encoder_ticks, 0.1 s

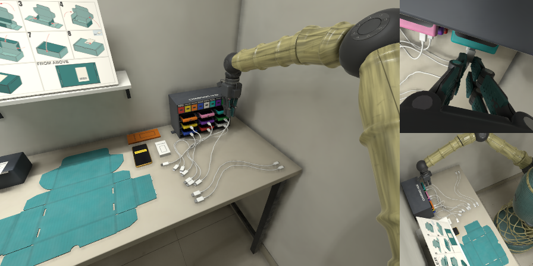R joints 125 13 36 67 -38 -72 2, 924 -115 127, -1 0 -100, 44 -90 0, 11. Torso joints 484. Base. Camera 138 2 531, 83 3 -56, 3 -100 0
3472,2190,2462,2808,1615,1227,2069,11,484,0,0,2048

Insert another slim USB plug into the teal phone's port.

3464,2183,2463,2792,1617,1226,2066,0,484,0,0,2048
